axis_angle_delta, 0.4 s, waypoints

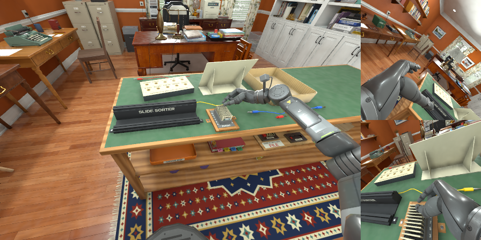R 613 -342 80, 9 79 -61, 99 -15 -4, 0, tips 15 35 124, 16 55 125, 6 45 63, -10 43 56, -22 42 51. L 325 369 336, 71 -67 -20, -69 -73 0, 96, tips 15 12 123, 21 -106 124, 4 -106 125, -13 -107 122, -28 -104 102. Base. Head -10 37. Camera 128 -16 481, 69 -14 -71, -18 -98 2

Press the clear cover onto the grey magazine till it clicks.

right position: -0.1 0.0 2.7; rotation: -0.97 0.18 -0.17 0.8; gripper: 0.5; thumb: 0.0 -0.3 0.0; index: -0.1 0.6 0.0; middle: 0.0 0.0 0.6; ring: 0.0 -0.2 0.7; little: 0.1 -0.2 0.5
left position: 0.0 0.0 0.0; rotation: -0.93 0.30 -0.20 0.1
base: 0.0 0.0 0.0
